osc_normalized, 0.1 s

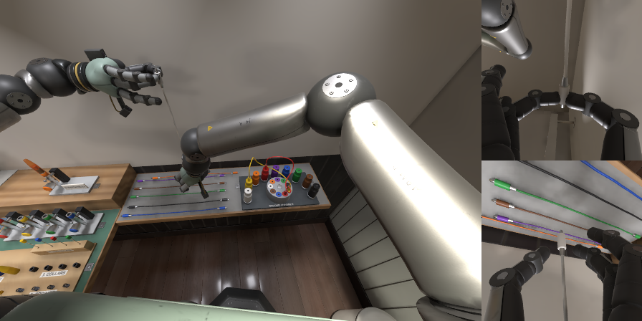R 517 227 990, 37 31 -87, -64 77 0, 30, tips 0 -25 145, 23 41 146, 0 23 147, -23 41 147. L 521 228 1373, 15 -99 0, 99 15 0, 4, tips 0 13 128, 23 -78 145, 0 -8 130, -23 -78 145. Base. Camera 135 11 1513, 69 6 -72, 8 -100 0

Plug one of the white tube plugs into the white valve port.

[0.000, 0.000, 0.000, 0.000, 0.000, 0.000, 0.52, 0.000, 0.000, 0.000, 0.000, 0.000, 0.000, 0.000, 0.000, 0.000, 0.000, 0.000, 0.000, 0.000, 0.000, 0.000, 0.000, 0.000, 0.000, 1.00, 0.000, 0.000, 0.000, 0.000, 0.000, 0.000, 0.000, 0.000, 0.000, 0.000, 0.000, 0.000, 0.000, 0.000, 0.000]
